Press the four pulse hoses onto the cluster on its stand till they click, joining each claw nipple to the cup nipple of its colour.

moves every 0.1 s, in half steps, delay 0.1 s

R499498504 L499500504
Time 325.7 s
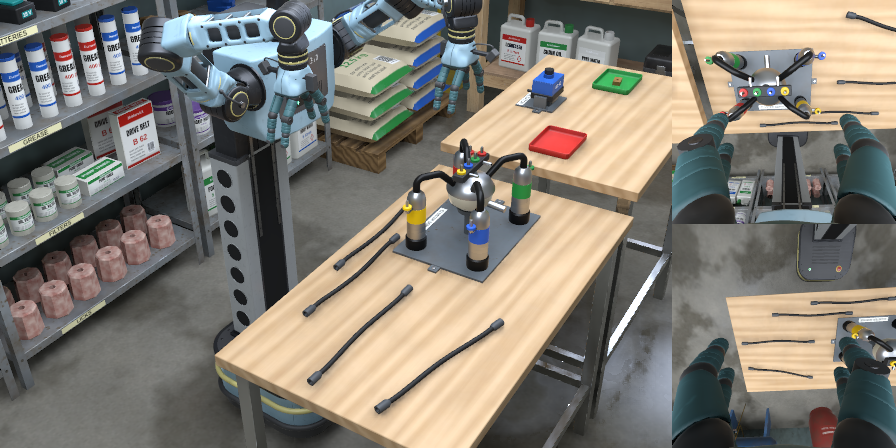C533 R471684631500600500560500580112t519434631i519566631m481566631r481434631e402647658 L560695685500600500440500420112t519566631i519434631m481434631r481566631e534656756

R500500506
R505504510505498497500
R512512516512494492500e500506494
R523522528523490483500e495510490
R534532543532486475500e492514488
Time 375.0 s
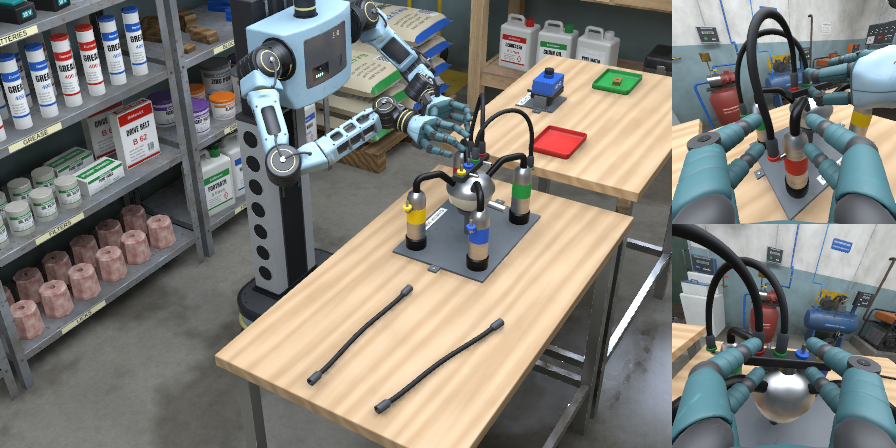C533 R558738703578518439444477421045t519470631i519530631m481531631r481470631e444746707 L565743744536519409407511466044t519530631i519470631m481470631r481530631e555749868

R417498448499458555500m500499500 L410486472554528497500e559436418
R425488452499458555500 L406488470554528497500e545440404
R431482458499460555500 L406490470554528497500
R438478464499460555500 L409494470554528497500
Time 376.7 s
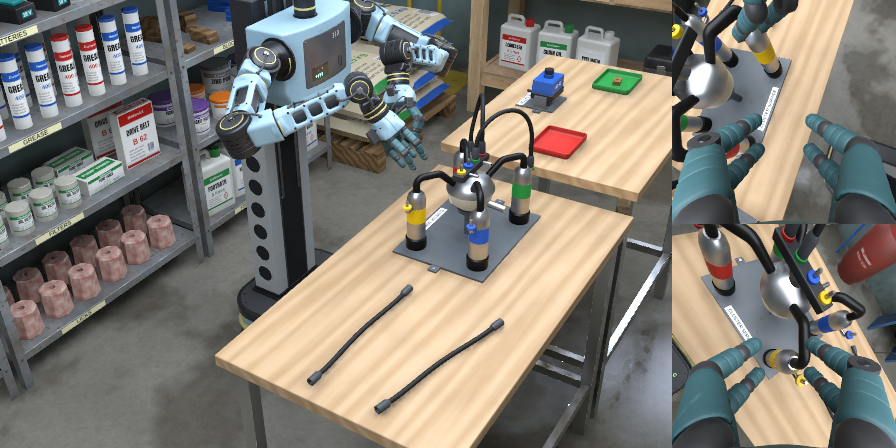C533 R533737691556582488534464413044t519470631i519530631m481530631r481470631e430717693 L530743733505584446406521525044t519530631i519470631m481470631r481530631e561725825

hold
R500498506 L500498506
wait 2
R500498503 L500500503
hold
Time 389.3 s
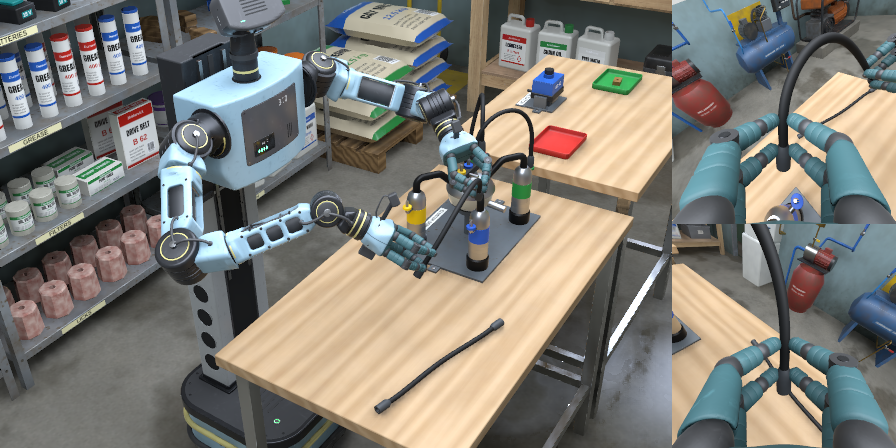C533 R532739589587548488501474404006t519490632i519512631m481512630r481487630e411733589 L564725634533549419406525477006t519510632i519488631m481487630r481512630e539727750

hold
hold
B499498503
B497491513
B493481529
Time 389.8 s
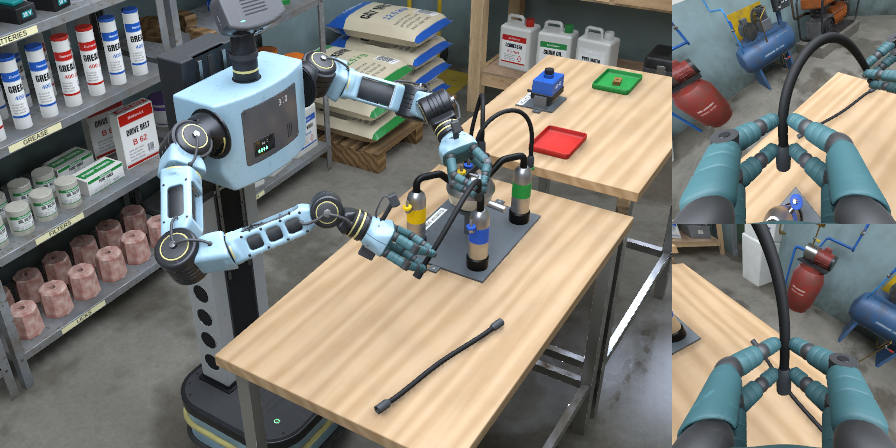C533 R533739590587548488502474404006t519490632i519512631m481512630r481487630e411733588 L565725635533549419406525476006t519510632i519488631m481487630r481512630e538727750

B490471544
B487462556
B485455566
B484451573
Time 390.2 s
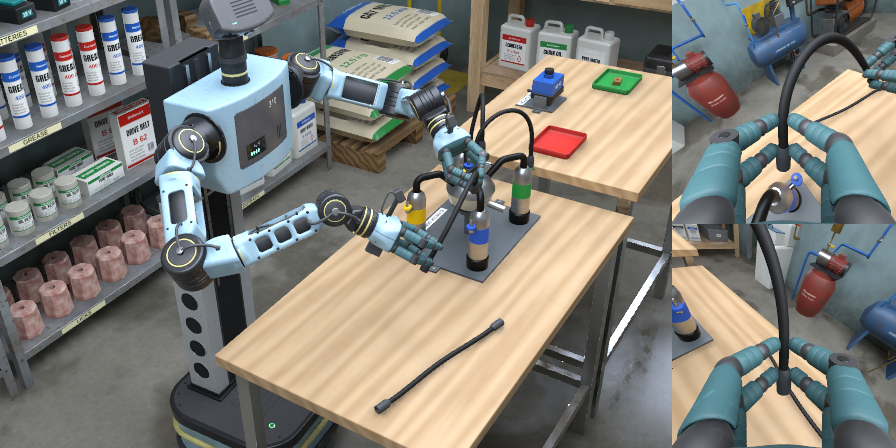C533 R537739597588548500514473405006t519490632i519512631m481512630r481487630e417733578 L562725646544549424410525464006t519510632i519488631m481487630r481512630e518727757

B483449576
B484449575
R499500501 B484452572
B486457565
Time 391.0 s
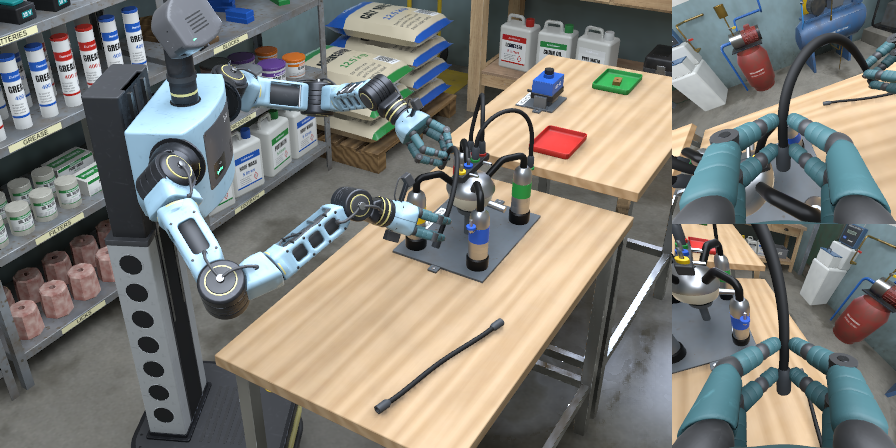C533 R543739618582548532548474416006t519490632i519512631m481512630r481487630e437733559 L549725673568549446429525434006t519510632i519488631m481487630r481512630e470727762

hold
hold
hold
hold
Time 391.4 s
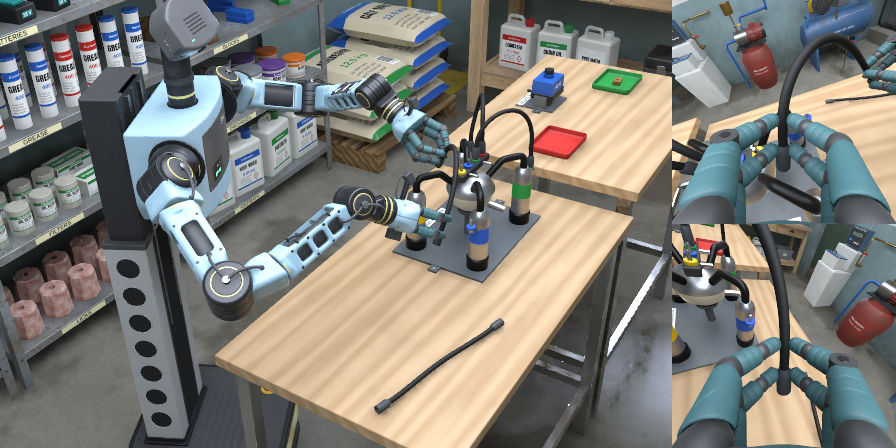C533 R543739619581548532549474417006t519490632i519512631m481512630r481487630e437733559 L549725675568549446430525434006t519510632i519488631m481487630r481512630e470727762

hold
hold
hold
hold
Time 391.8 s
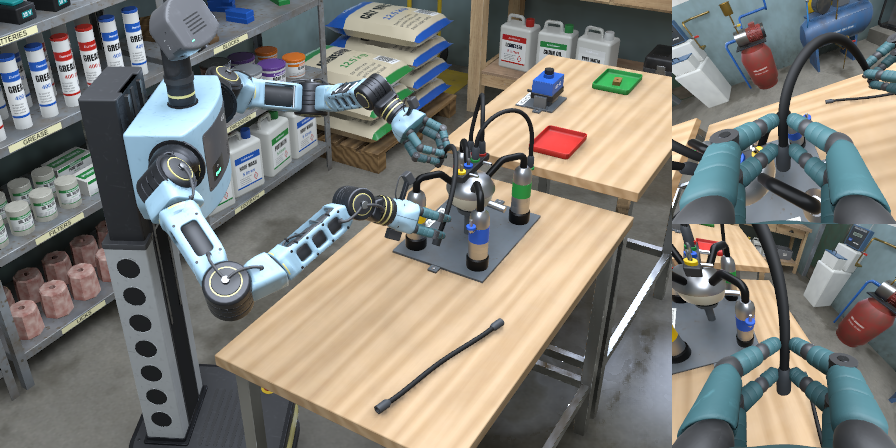C533 R543739619582548532549474417006t519490632i519512631m481512630r481487630e437733559 L549725674568549446430525434006t519510632i519488631m481487630r481512630e470727762

hold
hold
R502498507505504494500 L500496503493496496500
R510498516511510488500 L507492507487490491500
R525494538521518479500 L521486519474480485500
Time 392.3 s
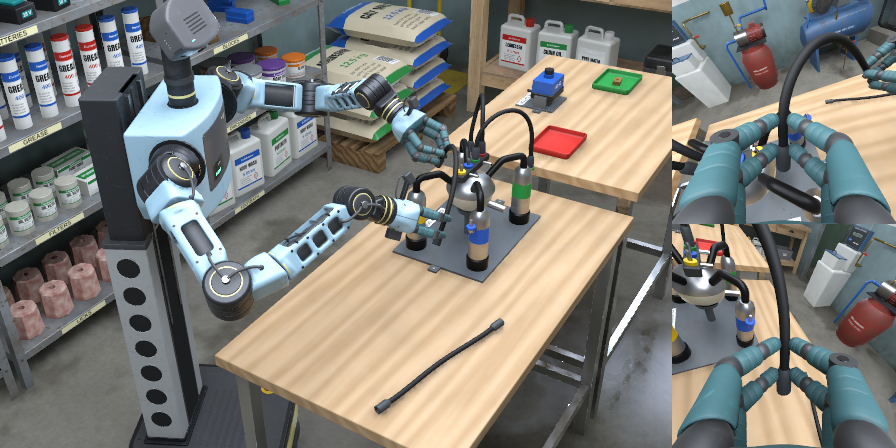C533 R544739620583545532546474415006t519490632i519512631m481512630r481487630e437734560 L549725674570546446431524431006t519510632i519488631m481487630r481512630e469728762

R542488561529524470500 L535478533465474480500
R559484587535530464500 L550474552456468474500
R569482606537534461500 L561472564454464470500
R568484613537534461500e534588679 L562476568454464470500
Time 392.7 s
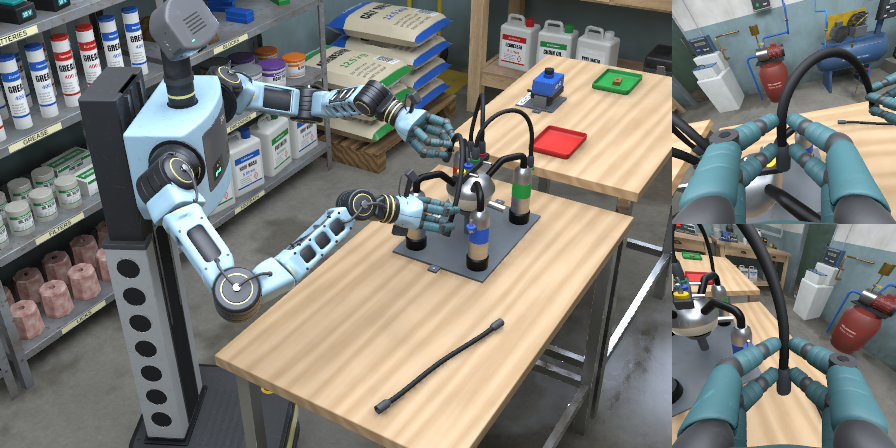C533 R552737629593527526532482407006t519490632i519512631m481512630r481487630e443747576 L556721680582528450444517419006t519510632i519488631m481487630r481512630e465735763

R559490608536532462500e521572687 L555484565456466472500
R542498588529526470500e506548663 L539492550465472477500
R524504564523518477500e498532626 L524500537475480483500
R511504536512510487500 L510502519485488490500
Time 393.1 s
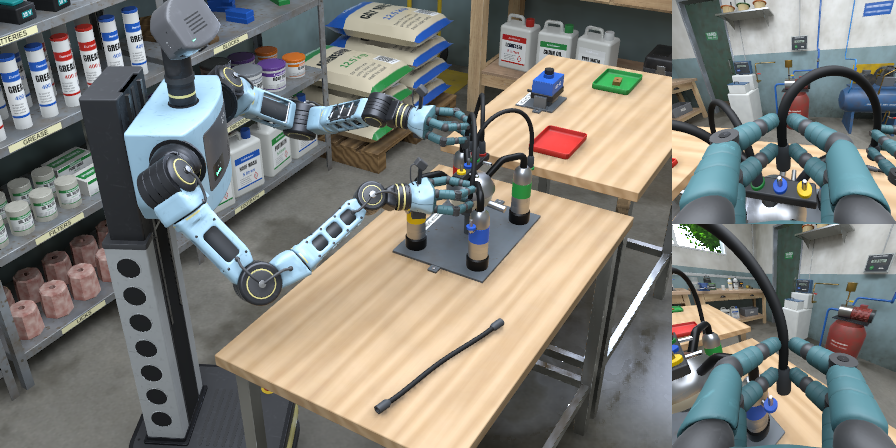C533 R562735646599505513513497401006t519490632i519512631m481512630r481487630e445757603 L565718690592505461461503408006t519510632i519488631m481487630r481512630e461745758

hold
hold
hold
hold
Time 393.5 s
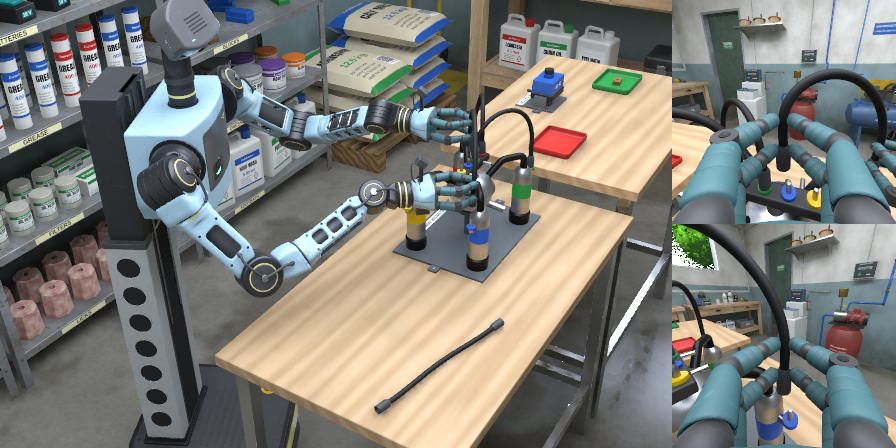C533 R563735649600500510510500400006t519490632i519512631m481512630r481487630e445758607 L566719692594500465465500406006t519510632i519488631m481487630r481512630e460748756

hold
hold
hold
R497496497 L497496497
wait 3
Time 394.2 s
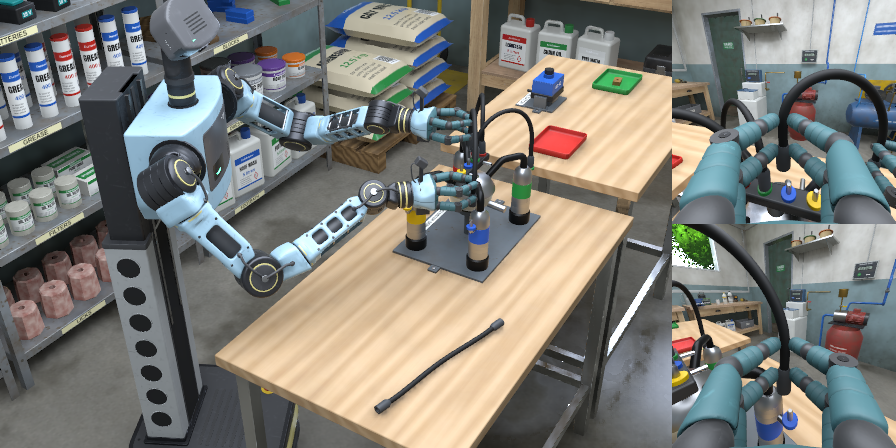C533 R563735649600500510510500400006t519490632i519512631m481512630r481487630e445758607 L566718692594500465465500406006t519510632i519488631m481487630r481512630e460748756

R496508496 L497506497
R495516493 L497514495499500501500
R495530490499500499500 L496528489
R496536489497500497500 L495534488
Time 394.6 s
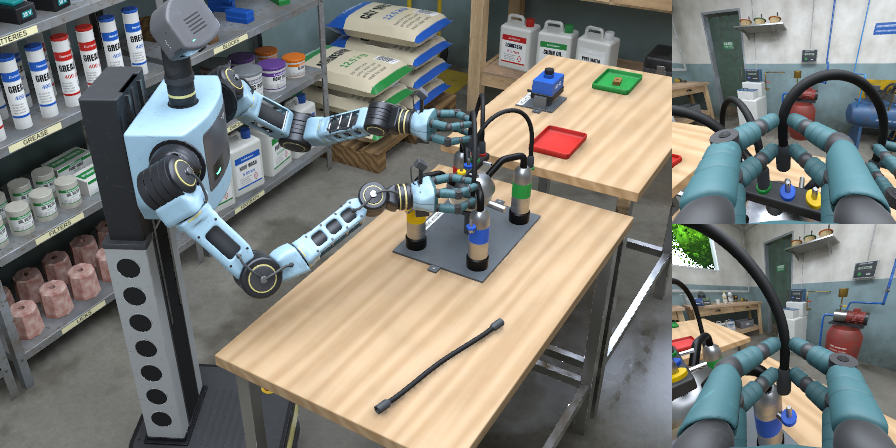C533 R563738648600500510510499400006t519490632i519512631m481512630r481487630e443759607 L566720691594500465465500406006t519510632i519488631m481487630r481512630e459749755

R496540489 L496536489499500501500
R497534492 L497532495
R496528496 L498528496e494508495
R497524497 L497524497
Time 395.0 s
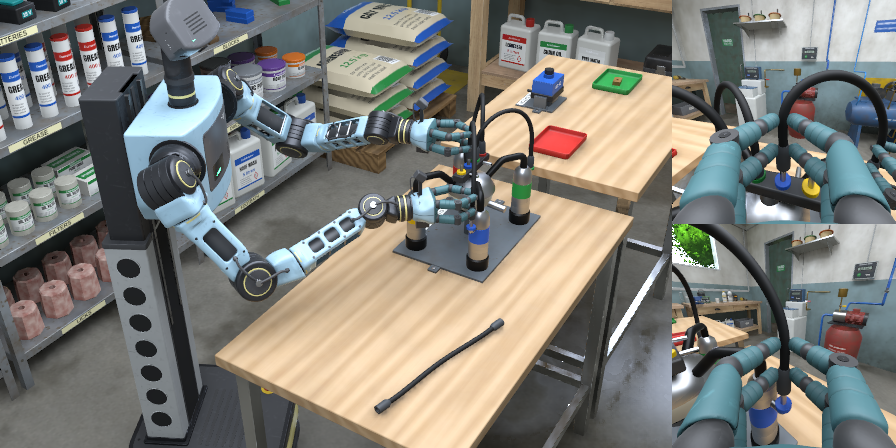C533 R562744647599499510510498401006t519490632i519512631m481512630r481487630e441761608 L566726690594501465465499406006t519510632i519488631m481487630r481512630e457752753

R497518500 L499518499
R499514499 L497514500
R499518499 L499518499
R499526499e496502504 L500524497
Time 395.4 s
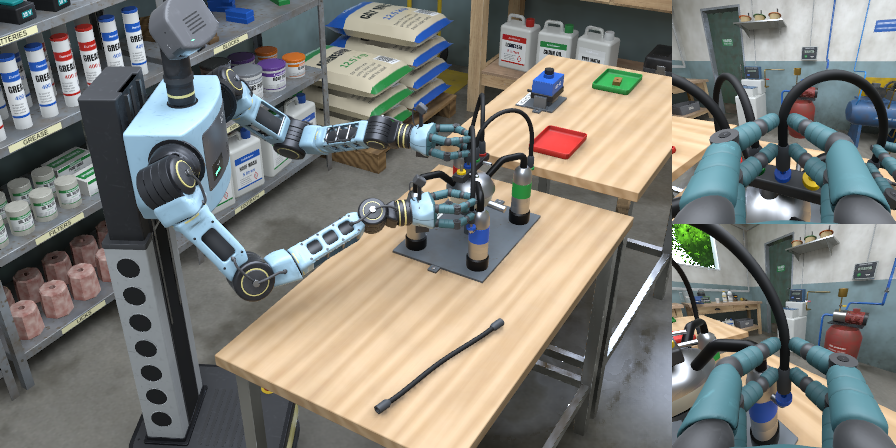C533 R562746647599498510510498401006t519490632i519512631m481512630r481487630e440761609 L566729690594500465465500406006t519510632i519488631m481487630r481512630e456752753

R500532500e495504506 L500530497
R500532500e495504506 L500530497
R501534499500502503500 L501532499
R503534497 L504532498
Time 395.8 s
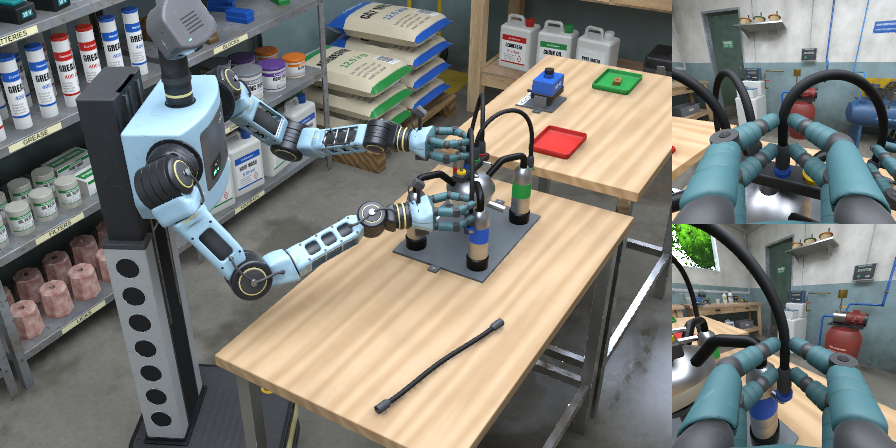C533 R562747647599497510510498401006t519490631i519512631m481513630r481487630e439761610 L565730690594499465465500406006t519510631i519488631m481487630r481512630e455753752

L505532497
R501524499 L505528497
R501514499 L503514497
R501504499 L503502497
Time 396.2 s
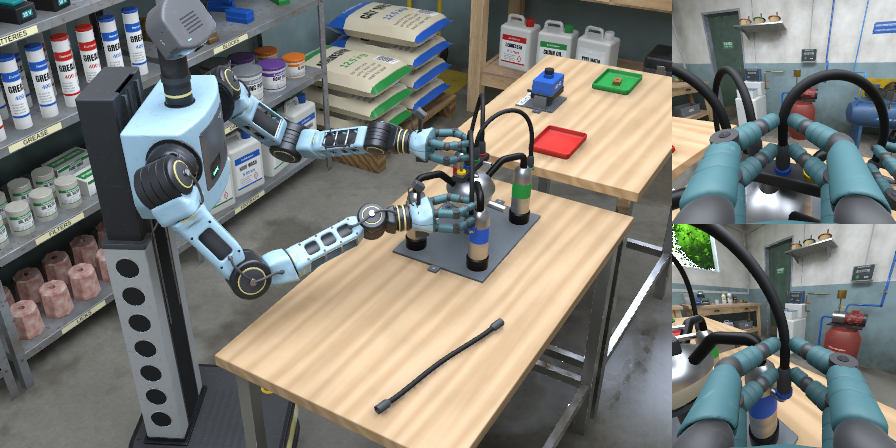C533 R562748647600497509509498400006t519490631i519512631m481512630r481487630e439762611 L565731690594499465465500406006t519511631i519488631m481487630r481512630e455754752

R501498499 L503496497
R501494499 L501492499
R499494499
R497496497
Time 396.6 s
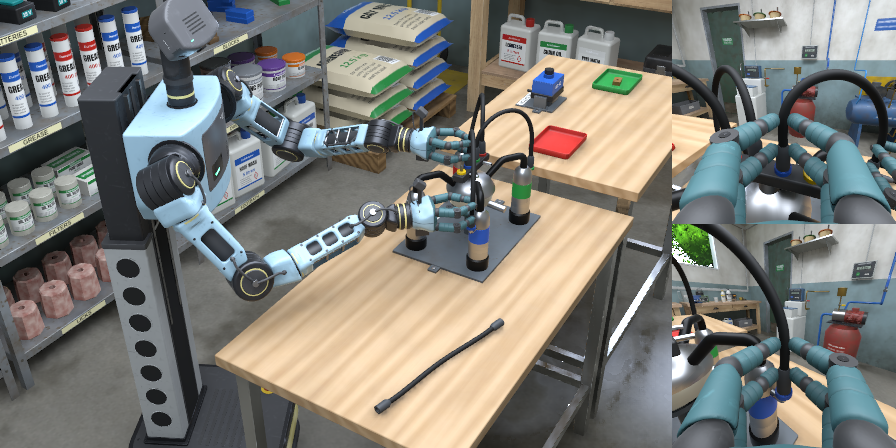C533 R563748647600499509509498400006t519490631i519512631m481512630r481487630e440762610 L566731690594501465465499406006t519511631i519488631m481487630r481512630e456753753

R497504497 L497500497
R497510497 L497508497
R497508497 L497506497
R497504497 L499502499
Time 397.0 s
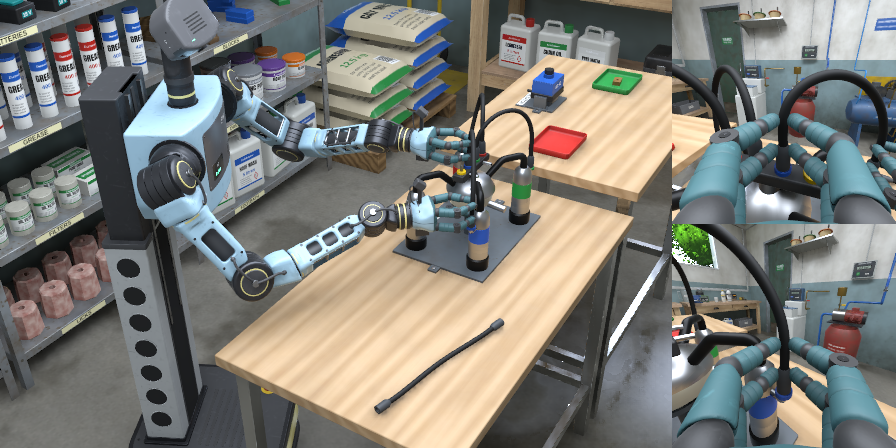C533 R562748647600499509509498400006t519490631i519512631m481512630r481487630e439762610 L566731690594500465465499406006t519511631i519488631m481487630r481512630e455753752

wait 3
Rt500538469i500450449m500453454r500547453 Lt500461469i500549450m500548454r500453453
Rt500519487i500468478m500471481r500529480 Lt500481487i500531478m500530480r500471480
Rt500491498i500503497m500504499r500497498 Lt500508498i500497497m500497498r500504498
Rt500481500i500518500m500517501r500483501 Lt500519500i500482500m500483501r500518501
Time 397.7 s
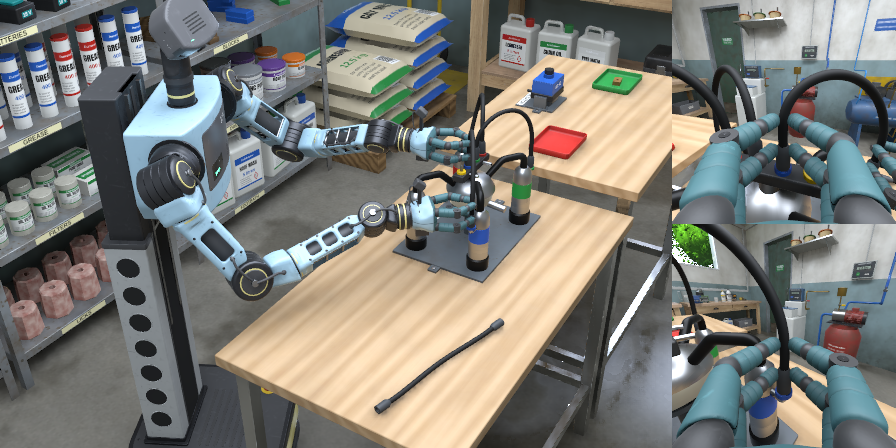C533 R563748647600499509509498400010t519486630i519512630m481514630r481485630e439762610 L566731690594501465465499406010t519514630i519488629m481485629r481514630e455753753

Rt500479501i500522501m500520501r500481501 Lt500521501i500478501m500481501r500520501
Rt500485501i500519501m500518501r500482501 Lm500483501r500518501
Rt500495500i500508500m500508500r500493500 L496498499t500505500i500492500m500491500r500508500
Ri500501500m500501500r500499500 Li500499500m500492501r500501500
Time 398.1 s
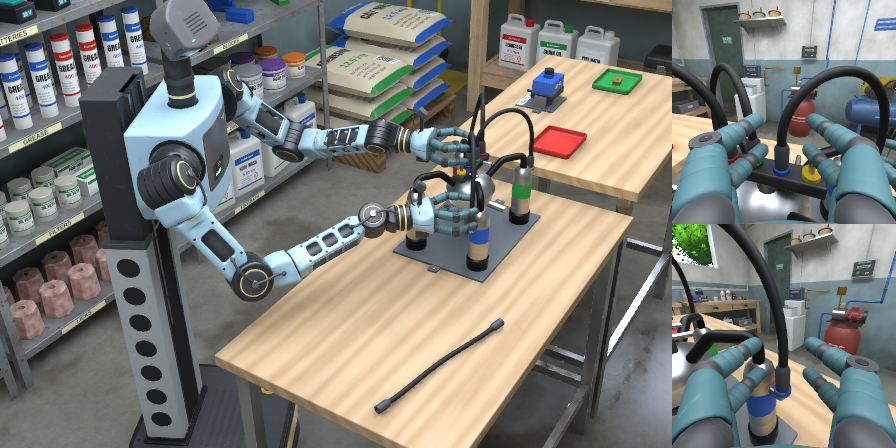C533 R562749647600499509509498400047t519469631i519531631m481532631r481468631e439762610 L566731690594501465465499406047t519532631i519469631m481473630r481532631e455754752

R494496500t500501500r500502500 L495498503t500498500m500493501
R487494499 L488494505m500492501
R473490495499498501500 L476488509503500500500
R457486486496498504500t500501500 L462480509507504501500m500493501e493482542
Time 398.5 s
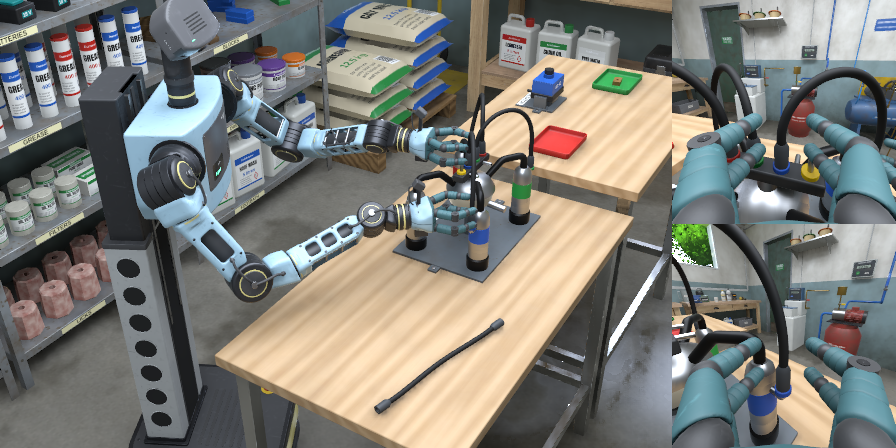C533 R561748647600499509509498400045t519469631i519530631m481530631r481469631e438762609 L564731690594501465465499406044t519530631i519470631m481469631r481530631e454754754

R441484470494496513500e481500419 L453476501516512506500m500497501
R429490448489492525500e483488383 L450478488528524511500m500502500
R423498424485488538500e485468354 L449486473539532513500m500504500
R422508407480484549500e484446339 L445496462548540518500
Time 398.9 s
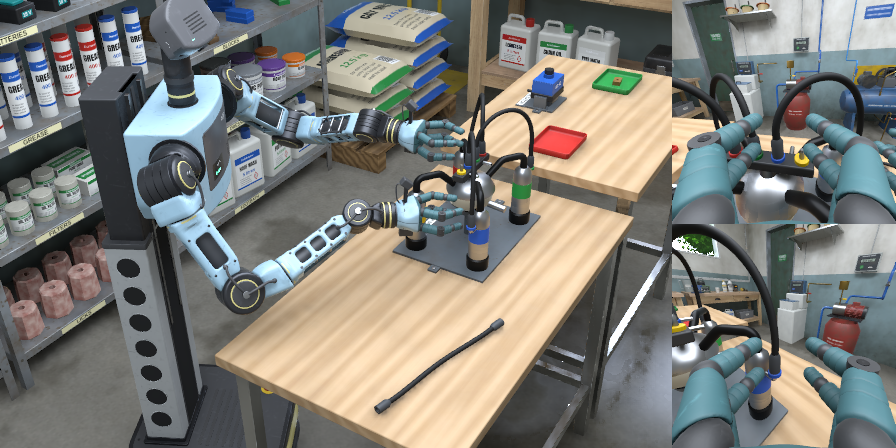C533 R550746640599511513513494401044t519470631i519530631m481530631r481470631e434762592 L557727689589510456455509411044t519530631i519470631m481467631r481530631e456744765

R423514397476480554500e485424342 L436508454552542519500
R424518390477480557500e481412352 L426518448554544521500
R429520384475480558500e476404370 L414530443555546522500m500501500
R435522381475480558500e476404391 L405538438555546522500
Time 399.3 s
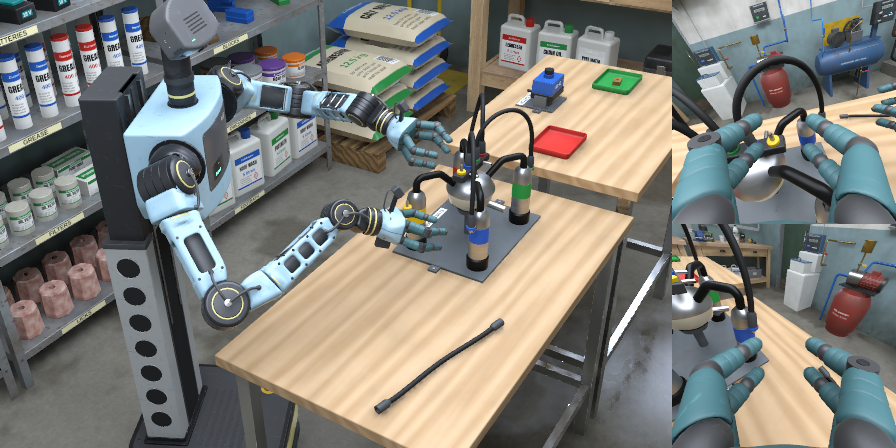C533 R538750622588543519527487404044t519470631i519530631m481530631r481470631e431749567 L545730681575534443434527430044t519530631i519470631m481469631r481530631e461730772

R442522379475480558500e476406412 L400546435555546522500
R444524379477482557500 L394552433555548522500
R449524377477482557500 L391556430555548522500
R453526375475482558500 L391560430555548522500
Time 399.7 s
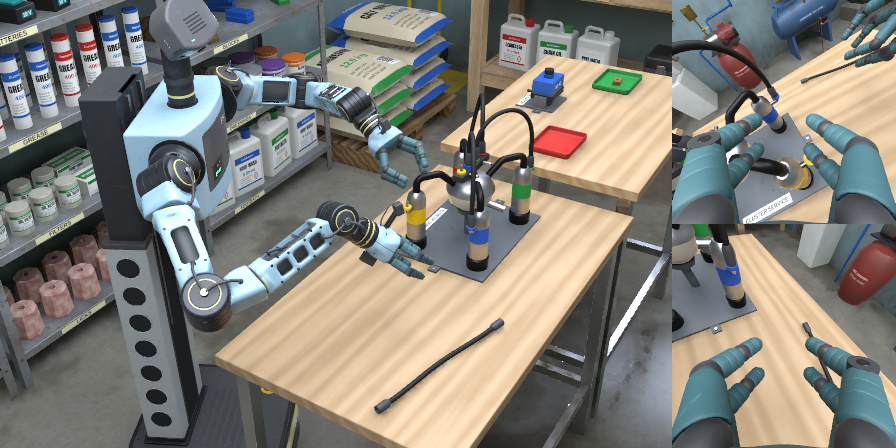C533 R527756600564574519543485411044t519470631i519530631m481530631r481470631e426734554 L525741668551564442414536464044t519530631i519470631m481470631r481530631e466724769

R457526377475480558500 L394564430555546522500
R461526378475480558500 L399566433557546521500
R464526380477482560500 L407566433555546519500
R467528383475482558500 L417566437555544519500
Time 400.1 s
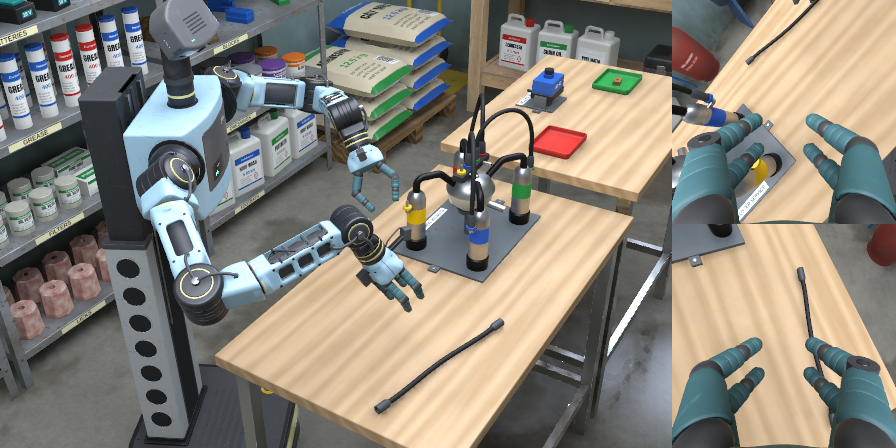C533 R520761579534593513557490418044t519470631i519530631m481530631r481470631e428728552 L509753657528585456405532500044t519530631i519470631m481470631r481530631e475723756

R470528383477482557500 L431564439554544521500
R473530380478484552500 L446562444554544521500
R476528380481488542500 L460556449554544521500
R478526379486492531500 L475550456551542518500
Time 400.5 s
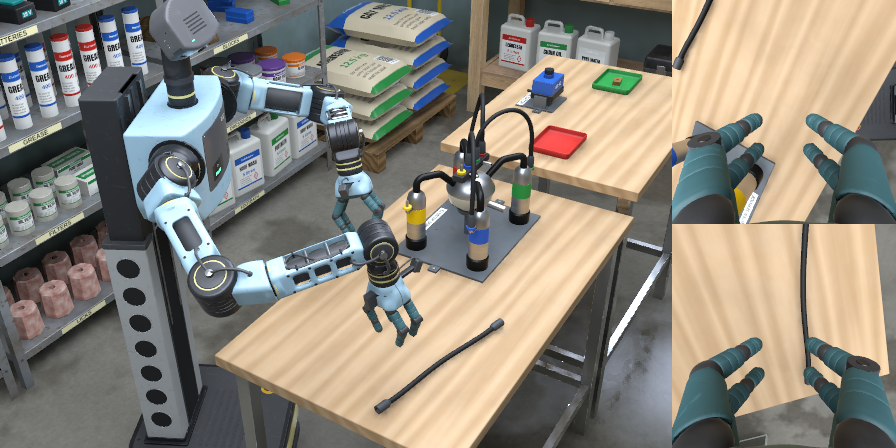C533 R515767559506600504566499425044t519470631i519530631m481530631r481470631e435725554 L500764648509598481406515532044t519530631i519470631m481470631r481530631e481721736

R482522393490494518500 L486540464544536517500
R485516417 L494528476532528512500
R491508447 L499516486520518507500
L498508496
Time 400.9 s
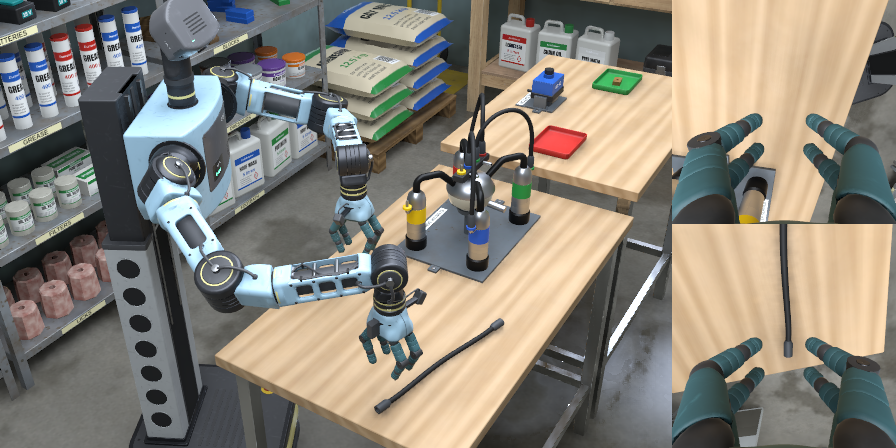C533 R513770545500600501568501426044t519470631i519530631m481530631r481470631e437723554 L498768643500600499412501548044t519530631i519470631m481470631r481530631e482719720

hold
L499500501501500499500
L499498501
hold
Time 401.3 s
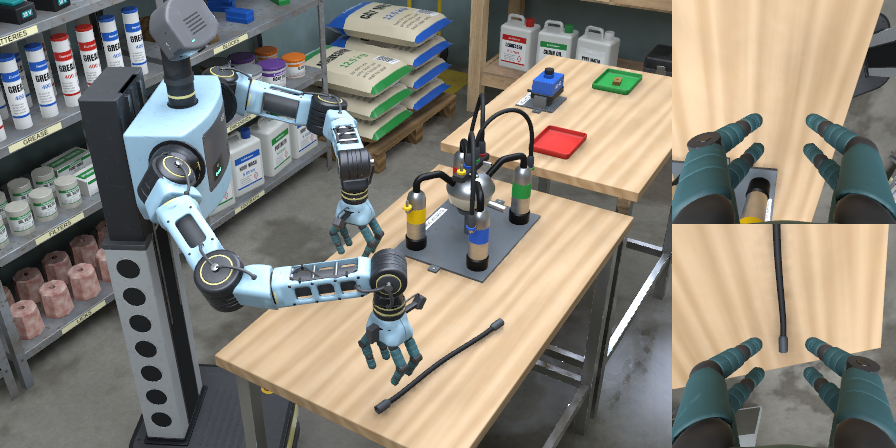C533 R513770544501600501567500426044t519470631i519530631m481530631r481470631e437723554 L498769644500600500412500548044t519530631i519470631m481470631r481530631e481719718

hold
hold
L499500504
R499498504 L500500506
hold
